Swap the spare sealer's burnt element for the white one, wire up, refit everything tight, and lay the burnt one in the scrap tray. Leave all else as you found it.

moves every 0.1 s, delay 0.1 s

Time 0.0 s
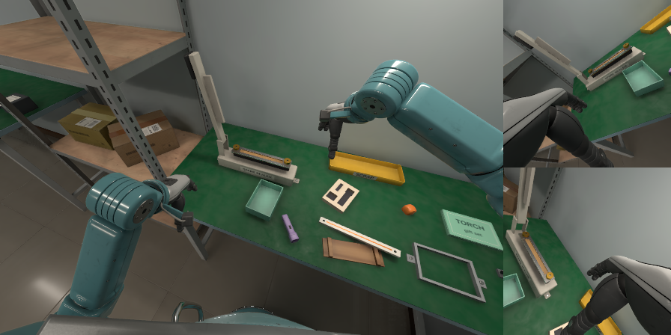C548 R554586353500600500505500600096t515488623i521606624m504606625e608559285 L459610315500600500495500400096t515512623i521394624m504394625e424610248

hold
Lm500502500
Li498500500m500519499
Li496500500m500544485
Li495500500m501555462
Lm502541456
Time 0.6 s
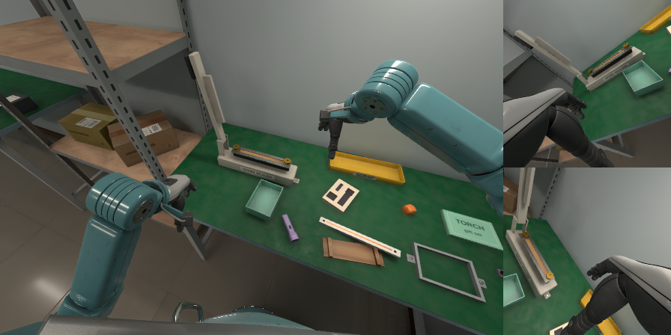C548 R554586353500600500505500600096t515488623i521606624m504606625e608559285 L459610315500600500495500400076t515512623i517395624m505447600e424610248

Li498500500
Lm501504487
Lm501502493
Lm500500495
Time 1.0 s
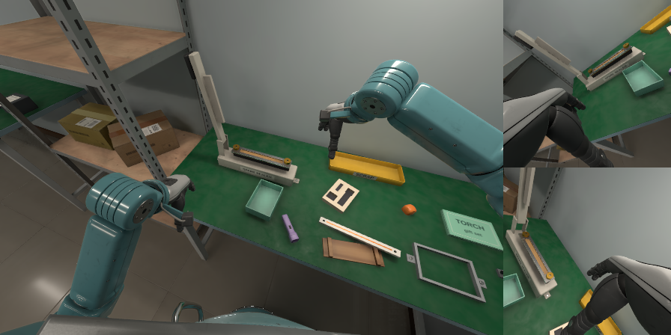C548 R554586353500600500505500600096t515488623i521606624m504606625e608559285 L459610315500600500495500400072t515512623i516395624m506457577e424610248

Rm500498500
Ri498500500m500481499
Ri496500500m500456485
Ri495500500m501445462
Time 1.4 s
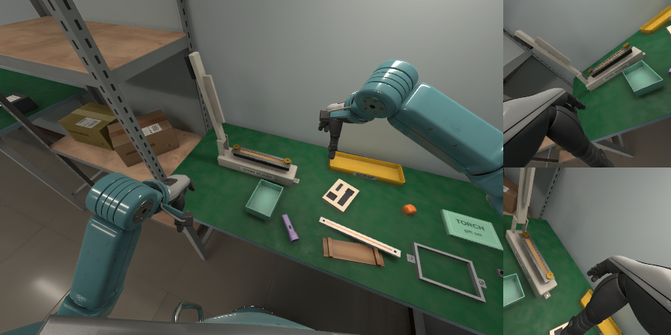C548 R554586353500600500505500600086t515488623i518605624m504573618e608559285 L459610315500600500495500400072t515512623i516394624m506456574e424610248

Rm502458456
Ri498500500m502482468
Rm501496487
Rm500499494
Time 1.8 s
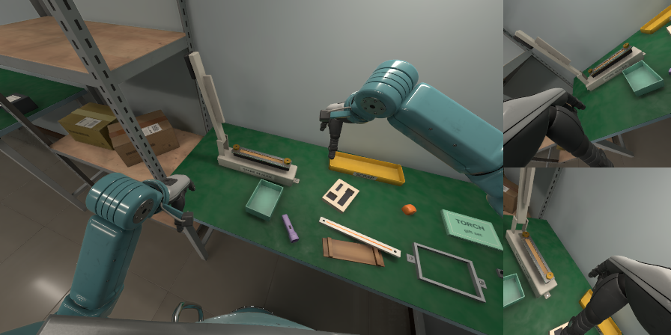C548 R554586353500600500505500600072t515488623i516605624m506544579e608559285 L459610315500600500495500400072t515512623i516394624m506456574e424610248

Ri499499500m500500495
R498502499500501500500t500506501i499494501m500500496 L500500501500501500500t500494501i499506501
R495505497500502500500t500511501i500489501 L501501503500502500500t500489501i499511501
R488511493500504500500t500512501i500486501 L501503506500503500500t500488501i500512501
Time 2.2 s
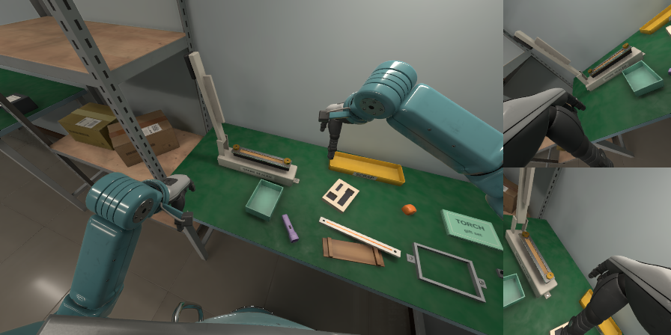C548 R553587352500600500506500600063t515494624i515599625m506544574e607559285 L459610315500600500494500400063t515507624i515401625m506456574e424610249

R481517489500506500500t500513500i500487500 L502504510500506500500t500487500i500512500
R473523484500509500500t500512500i500487500 L503506515500509500500t500488500i500513500
R467529481500511500500t500513500i500488500 L503508519500511500500t500487500i500513500
R464532479500512500500t500513500i500493500 L504509521500513500500t500487500i500512500
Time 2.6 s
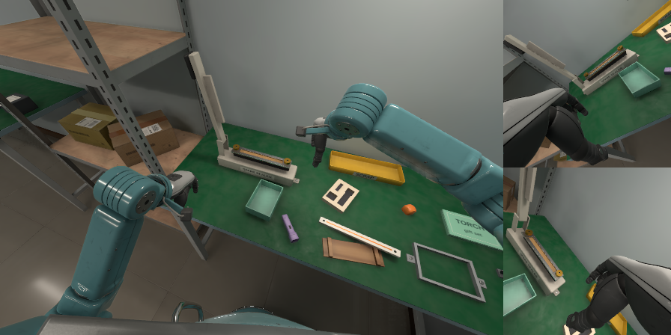C548 R540598345500600500521500598036t515511624i515580625m506544574e600566287 L460613322500600500479500402037t515489624i515419625m506456574e422609252

R464533478500513500500t500505500i500495500 L505509523500514500500t500487499i501512499m500500498
R464532478500513500500t500503500i500496500 L505510524500514499500t500501500i500502500m500501500
R464532478500513500500t500502500e463521504 L504509523501513499500t500499500i500500501
R467530480500512500500t500503500e465518502 L504507519501512500500t501490499i501511499m500500499
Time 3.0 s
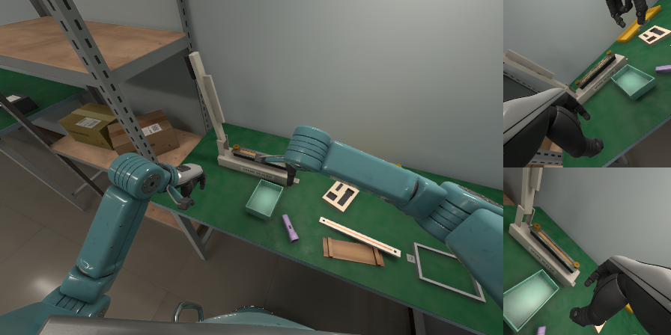C548 R527610337500600500537500593029t515516624i515576625m506544574e586576290 L462616331500600500462500407029t515484624i515424625m506457574e420607258

R472525483500510500500t500504500i500495500 L503506515501509500500t502473494i503527493m500500497
R479519487500507500500t501512498i501486498m500500497 L502505511500506500500t500497500i500502500m500499500
R486512492500504500500t500503500i500497500m500499500 L501503507500504500500t499509502i498488502m500500502
R493506496500502500500t500498500i500505500m500500501 L501502504500503500500
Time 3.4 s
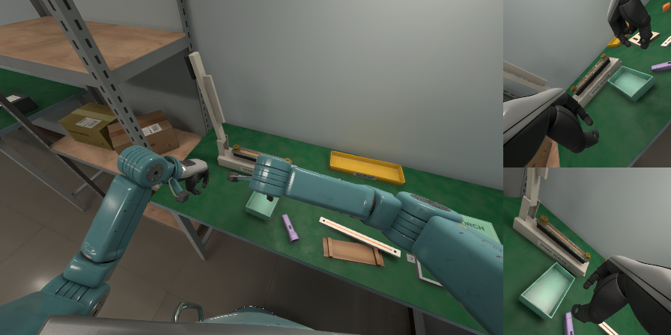C548 R517618331500600500548500588018t516523624i516568625m506543573e575582289 L463619336500600500452500412019t515477624i516429625m506457574e419605261

R498502499500501500500 Lt499508501
hold
R500500500 Li500499500
hold
B503503495
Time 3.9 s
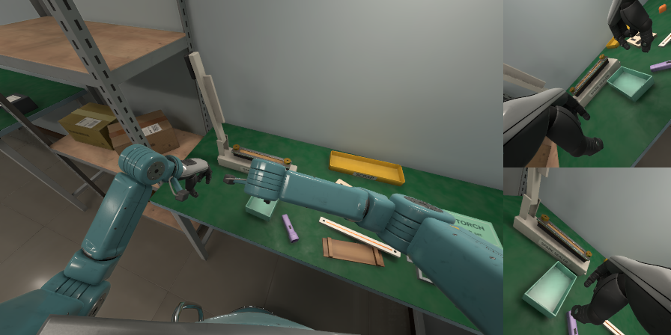C548 R517619331500600500548500588026t515519624i515575625m506544574e575582289 L463619336500600500452500413026t515482625i515425626m506457574e419605262

B512512482
B523522465
B533531452
B539536444
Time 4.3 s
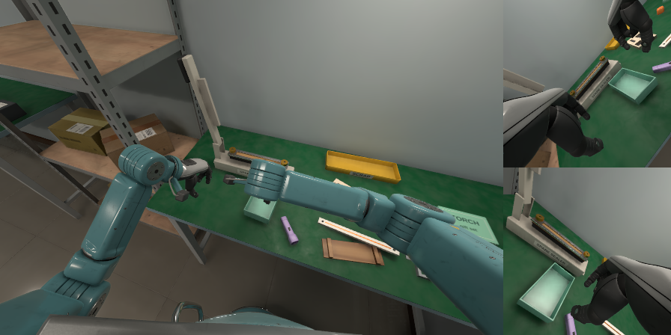C548 R517619331500600501548500588026t515519624i515575625m506544574e574582290 L463619337500600500452500412026t515482625i515425626m506457574e418605266

B540537442
B536533447
B528526458
B517517473
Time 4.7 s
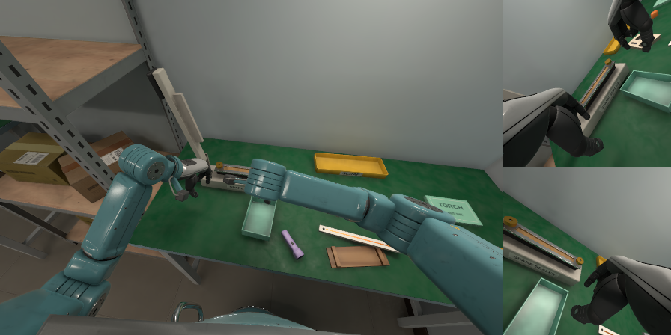C548 R517619331500600500548500588026t515519624i515575625m506544574e575582289 L463619336500600500452500412026t515482625i515425626m506457574e419605264

B506506489
hold
hold
hold
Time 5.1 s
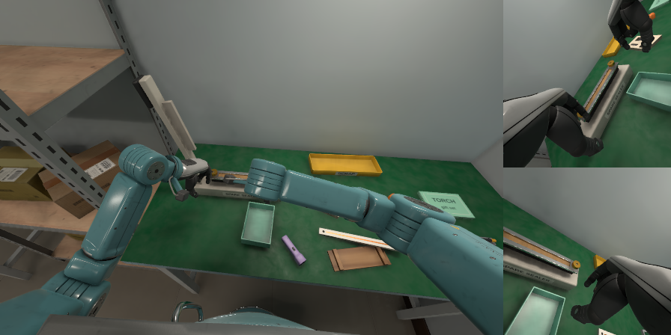C548 R517619331500600500548500588026t515519624i515575625m506544574e574582289 L463619337500600500452500412026t515482625i515425626m506457574e419605262

hold
hold
hold
hold
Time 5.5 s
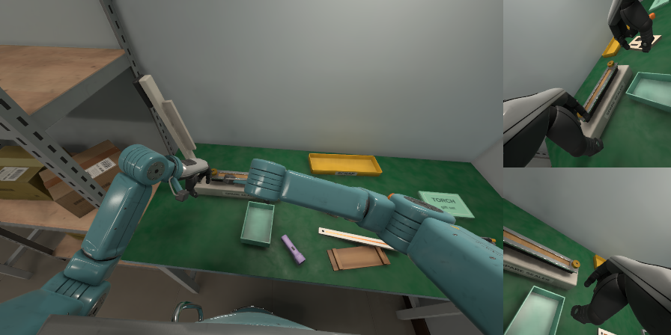C548 R517619331500600500548500588026t515519624i515575625m506544574e575582289 L463619336500600500452500412026t515482625i515425626m506457574e419605262

hold
R500499500e500503502 L500499500e500504503
Re500506504 Le500508506
Re499508506 Le500510508
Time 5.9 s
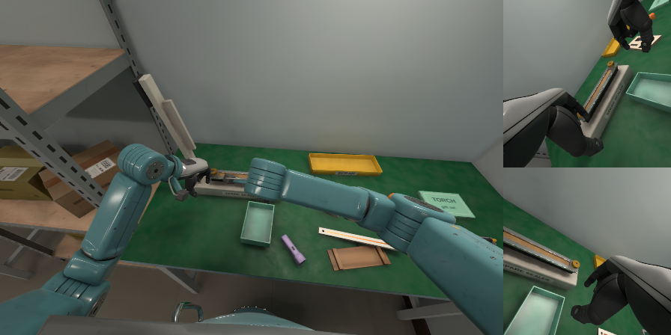C548 R517616330500600500548500588026t515519624i515575625m506544574e575581289 L463616336500600500452500412026t515482625i515425626m506457574e419604262

Re501502511 Le500511509
R499499500e504492518 Le500513511
R500499500e506486522 Le501515513
Re505486521 Le501516514
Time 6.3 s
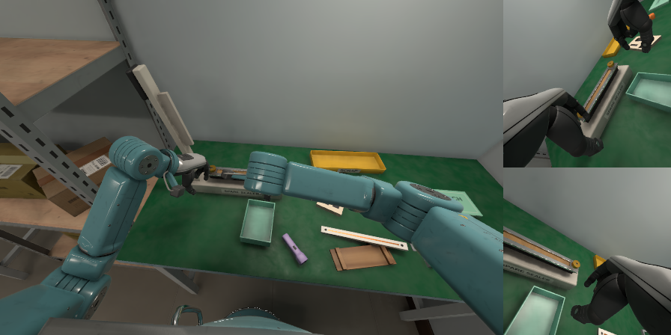C548 R517609328500600501548499588026t515519624i515575625m506544574e576572294 L463609334500600500452500412026t515482625i515425626m506457574e419602264

Re504487519 L500499500e502516516
Re503489517 Le502516517
Re502491516 Le502516517
Re501492514 Le502515518
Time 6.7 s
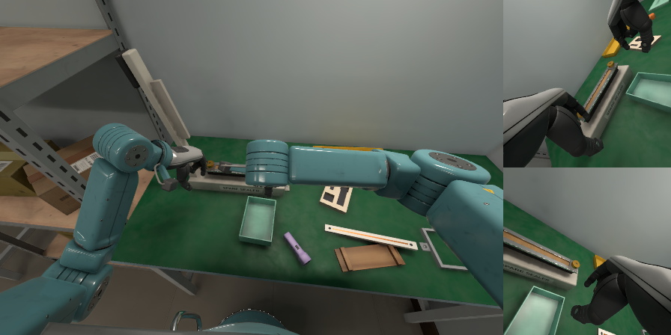C548 R517600325500600501548499588026t515519624i515575625m506544574e577558298 L463600331500600500452500412026t515482625i515425626m506457574e420600268

Re501494512 Le503515518
R500500500e500496511 Le503514518
Re500497509 Le503512517
Re500497507 L500501500e503510514
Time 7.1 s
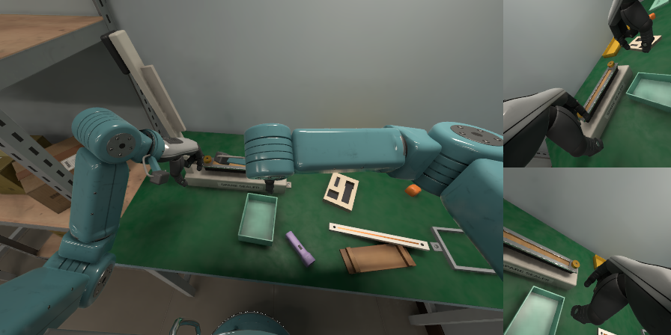C548 R517591322500600501548500588026t515519624i515575625m506544574e577548300 L463591328500600500452500412026t515482625i515425626m506457574e421598273

Re500498506 Le503508512
R500501500e500499504 Le502506510
Re500500503
hold
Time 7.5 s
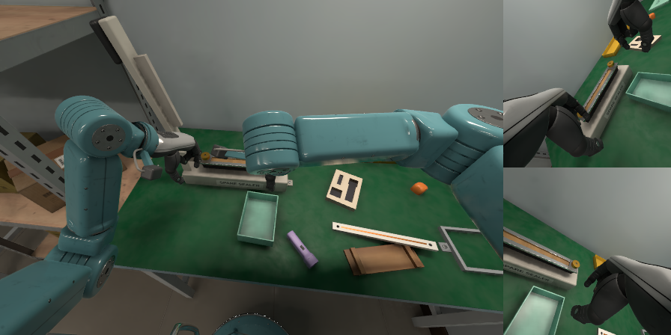C548 R517587321500600500548500588026t515519624i515575625m506544574e577543300 L463587326500600500452500412026t515482625i515425626m506457574e421597275

hold
L500501500
hold
hold
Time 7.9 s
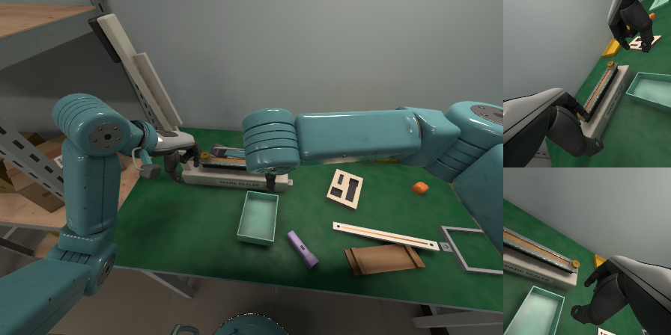C548 R517588321500600500548500588026t515519624i515575625m506544574e577543301 L463588326500600500452500412026t515482625i515425626m506457574e422597275

hold
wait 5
R500501504t500501500e501496500 L501501505t500496499i500504499
R501502510500501500500t500510499i500491499m500500499e501491500 L502502511500501500500t501488498i501512498m500500498e493495505
R503503520500503500500t500502500i500499500m500499500e501484501 L503503520500503500500t500496499i500504499m500500499e485488509
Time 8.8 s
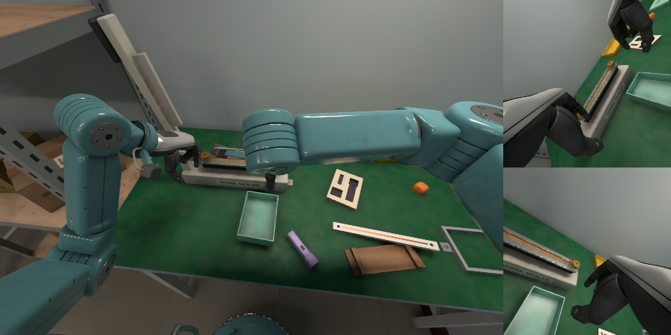C548 R517588323500600500549500587023t515521624i515574625m506544574e577542301 L463588329500600500451500413020t515478624i515429625m506457574e421596276

R504504529500504500500t500508499i500493499m500500499e500479500 L503504529500504500500t501488498i501511498m500500498e483484512
R505505539500505500500t500497501i500501501m500500501e497477500 L504505538500504499500t500504501i500495501m500500501e493484515
R506507544500505500500e494486501 L506507543500505499500
R505508540500504500500e494498501 L506509540501505500500i499493501
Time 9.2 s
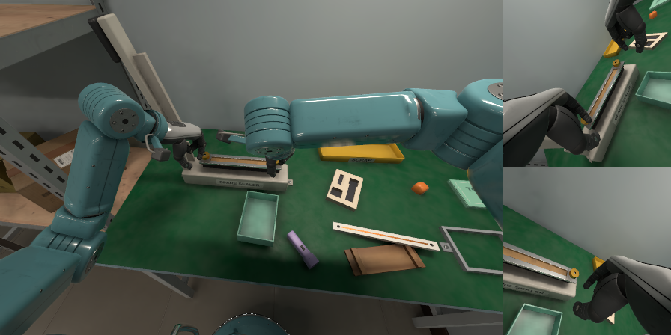C548 R518590336500600500554500584018t515524624i516571625m506543574e576534301 L465590341500600499447499415014t516473623i516432625m506457573e418589283

R504510531500503501500e495505501 L504510532501503500500
R502512520 L503512520501502500500
R501513511 L502514512t500501500
R501513505 L501513506
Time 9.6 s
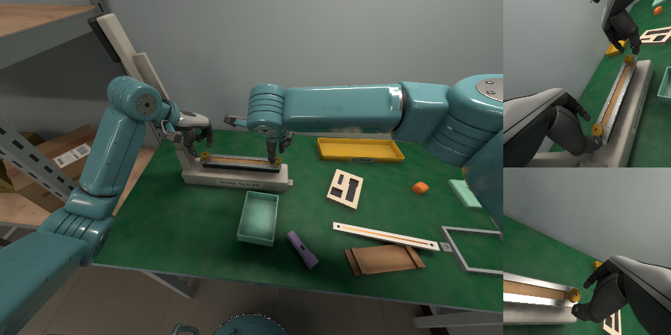C548 R520594347500600499557501582021t515521625i516572626m506543574e574536301 L466594353500600500443499418021t515478624i515428625m506457574e420588285

R501512502 L500511502
R500510500 L500510500
R500508500 L499509500
R500505500
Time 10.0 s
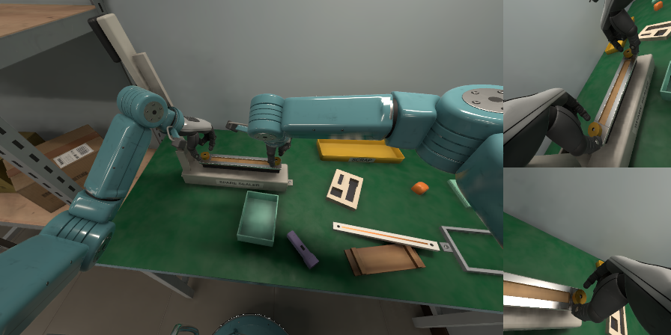C548 R520599348500600500557500582021t515521625i516572626m506543574e573539301 L466599354500600500443500418021t515478624i515428625m506457574e420589284

hold
hold
hold
hold
Le493496501
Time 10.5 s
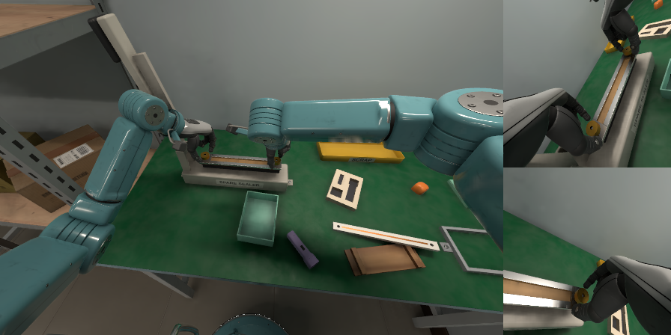C548 R520600348500600500557500582021t515521625i516572626m506543574e573539301 L466600354500600500443500418021t515478624i515428625m506457574e420589283

L501500500e480488503
Le471480504
Le470476505
Le472474504
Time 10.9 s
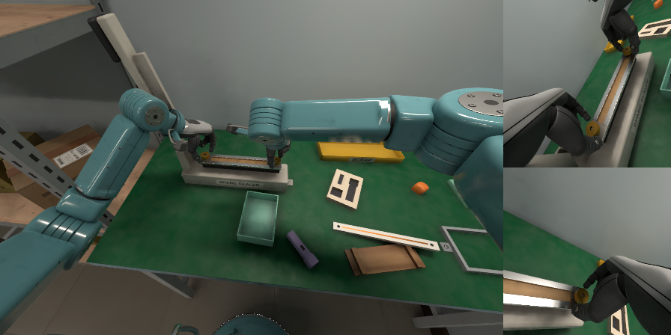C548 R520600348500600500557500582021t515521625i516572626m506543574e573539301 L466600354499600500443500418021t515478624i515428625m506457574e410582285

Le475473504
Le478472504
Le481472505
Le483472504
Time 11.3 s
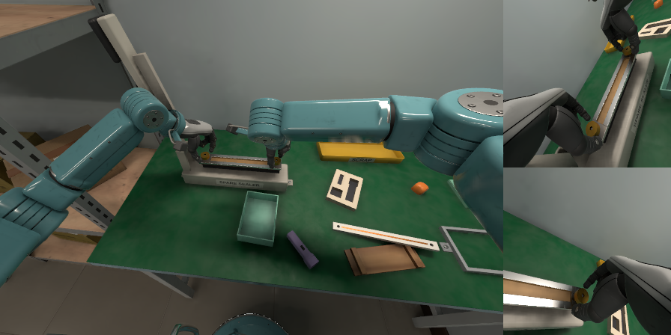C548 R520600348500600500557500582021t515521625i516572626m506543574e573539301 L466600354499600500443500418021t515478624i515428625m506457574e401570287

Le485472504
Le488471504
Le490471504
Le492471504
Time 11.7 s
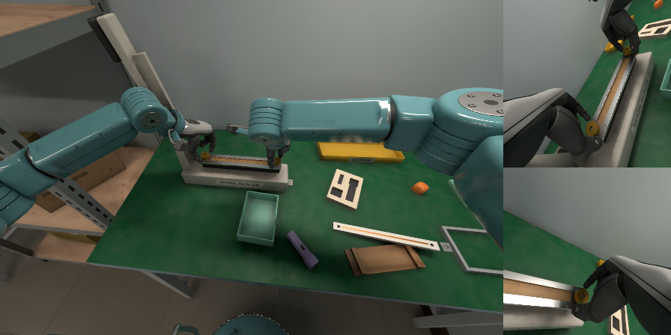C548 R520600348500600500557500582021t515521625i516572626m506543574e573539301 L466600354499600500443500418021t515478624i515428625m506457574e396558289

Le494472503
Le496472503
Le497471503
Le499472503
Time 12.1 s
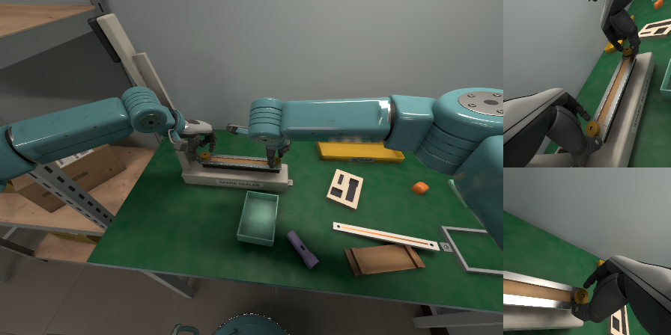C548 R520600348500600500557500582021t515521625i516572626m506543574e573539302 L466600354500600500443500418021t515478624i515428625m506457574e394546291

L500500500e501472503
Rt500507500i500494500 Lt500495500i500504500e501480502
L500500499500499500500
R500500500500498499500i500494500 L500500499500498499500i500504500
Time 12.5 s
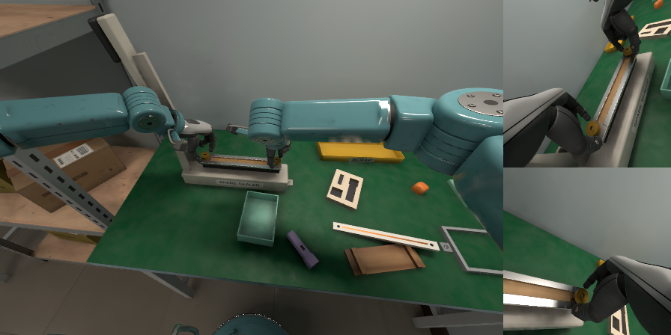C548 R520600348500600500557500582017t515524625i516569626m506543574e573539302 L466600354500600500443500418018t515476624i515429625m506457574e394538292

R500500500500496499500t500506500i500494500 L499500500500496500500t500496500i500504500
R500500500500492500500t500500499i500494500 L500500500500492500500t500501500i500504500
R500500500500486500500t501510497i501489497m500500499 L501500500500486500500i500504500
R500500500500475500500t502521493i503480492m500500497e522494495 L501500500500476500500i500504500
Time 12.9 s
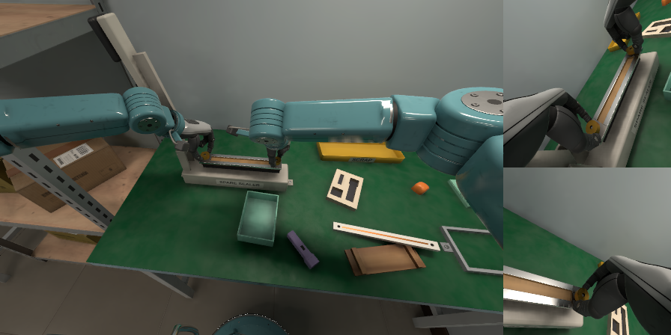C548 R520600348500600500546500589012t516527624i515565626m506543574e576539301 L466599353500600500454500411014t515475624i515434625m506457574e395538292

R500500500500462500500t503530489i505473488 L500501500500462500500t500501500i500504500
R500500500500453501500t502529489m500500497 L500500500500452500500t500496499i500504499
R500499499500450501500m500500497e538496486 L500500500500449500500t501485496i502514495m500500498
R500499499500451500500m500500497 L500500500500451500500t502475492i504523491m500500497
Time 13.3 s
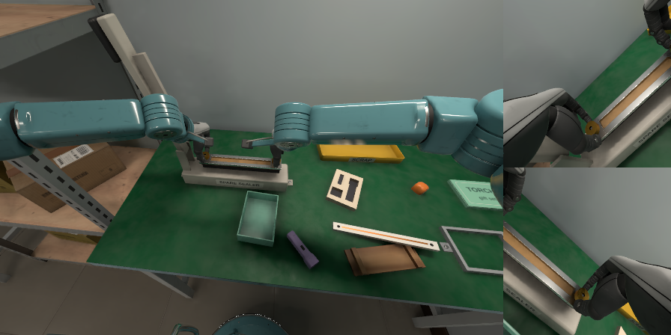C548 R520600348500600500494500600010t516529624i515564625m506544571e590537297 L466600354501600500506500400013t515474624i515436625m506457574e403540298

R500500499500454500500i505473489m500500497e522494490 L500500499500454501500t503473491i505526489m500500497e537499518
R501500499499457500500 L500500499500457501500m500500497
R501500500499460501500m500500497e507496497 L499499499500460501500m500500497e534501512
R500499500500463501500 L499500499500462500500m500500497e532500510
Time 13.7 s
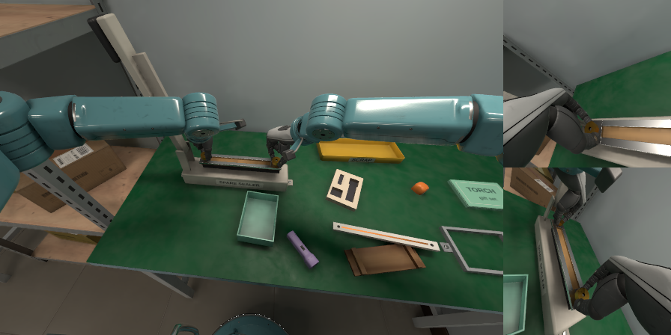C548 R520600348501600500434501575009t516530624i515564625m506544568e597535293 L466600354500600500566500425010t516472624i515437625m506457570e418541305

R500499500500463500500t501527490i505472488m500500497e498519501 L500500498499463500500m500500497e533491509
R500499500500461500500e492535503 L500500498499462500500e535484507
R500500500500459500500m500501497e483537505 L500500499500460500500m500500497e537483506
R501500500500456500500 L501499499500456500500e538493504
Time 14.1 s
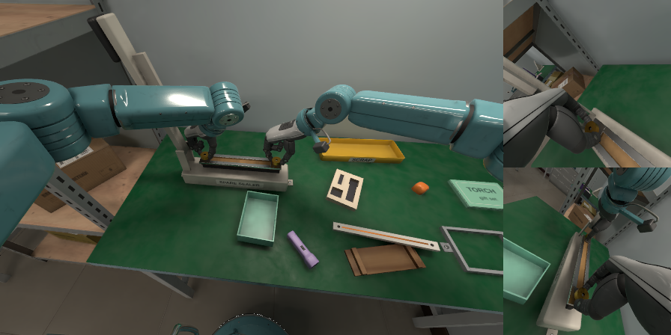C548 R520600348500600500402500522010t516529624i515564625m506544564e594546295 L466600354500600500598500478010t516472624i516437625m506457566e433536308

R501500500500452500500 L501500499500452500500t501475491m500500497
R500500500501452500500 L501500499499452500500e537509499
R500500500501455500500 L501500499500455500500
R500500500501464499500 L502500499500465499500m500499499
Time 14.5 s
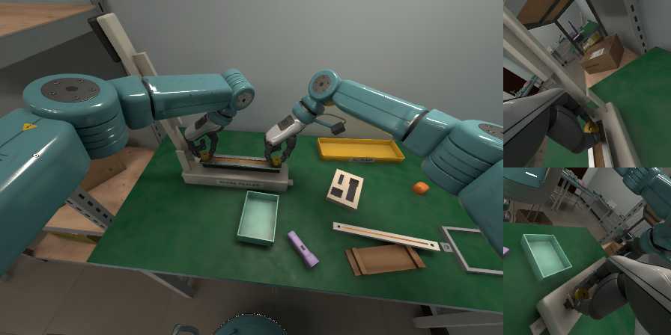C548 R520600348499600500410499456010t516530624i515564625m506545563e574549300 L466600354499600500589501545010t515471624i516437625m506457564e448539308

R500500500500481499500 L502500499500482499500
hold
R501500500
hold
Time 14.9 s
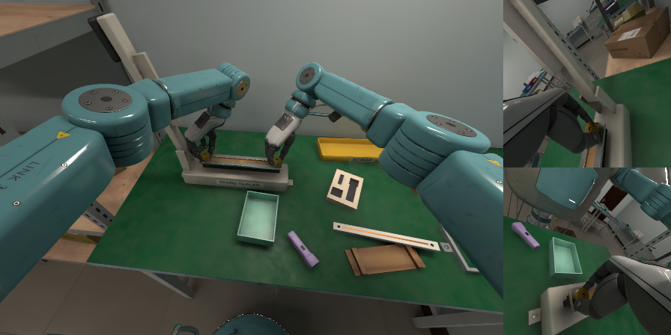C548 R520600348499600499419499442010t516529624i515564625m506545563e565547302 L466600354499600500581501559010t515471624i516437625m506456563e452541307

R501500500501500499500
hold
hold
hold
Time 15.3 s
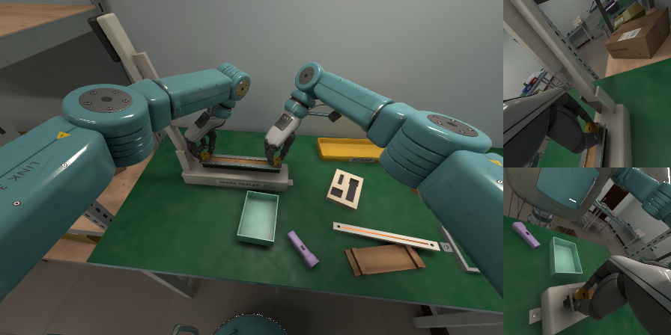C548 R520600348500600500419500442010t516529624i515564625m506545563e566547302 L466600354499600500581501559010t515471624i516437625m506456563e452541307

hold
hold
R502500500
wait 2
L501500500500500500500
hold
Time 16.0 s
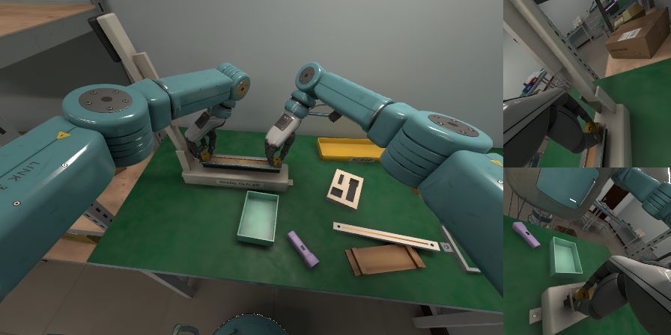C548 R520600348500600500419500442010t515530624i515564625m506545563e566547302 L466600354499600500581501559010t515472624i516437625m506456563e453541307

hold
hold
L500500500500500500500
hold
hold
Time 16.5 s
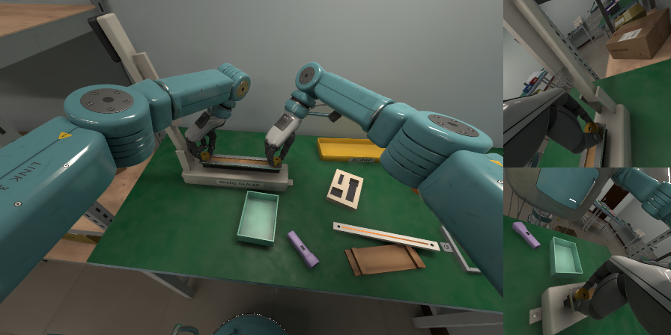C548 R520600348500600500419500442010t515530624i515564625m506545563e566547302 L466600354498600501580501559010t515472624i516437625m506456563e453541307

hold
hold
R502500500500501500500t500514496i502485495 L501500500500502499500t501487496i502513496
R502499500500503500500t500501500i500499500 L502500499499504498500t501500500i500501500
R501499500500506500500t500499500i500501500 L502500499499507498500t500501500i500499500
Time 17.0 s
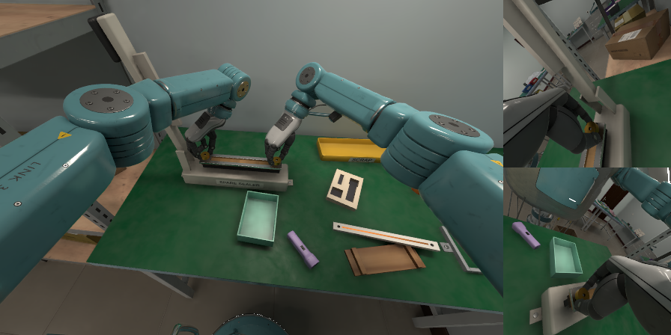C548 R520600348500600500418500443011t514529624i515565626m506545563e567548301 L466600353499600500582501557012t516472624i516436625m506456563e452541308

R500499500500511500500t500498500i500501500 L502499500500511499500t499501500i500499500
R500500500500520500500t500498500i500501500 L502500500500521499500t499502500i500499500e484489502
R501500500500530500500t500498500i500501500 L501500501500531499500t499503500i500499500
R501500500500542500500t501495500i501504500m500499504 L500499501500542500500t500504500i500498499
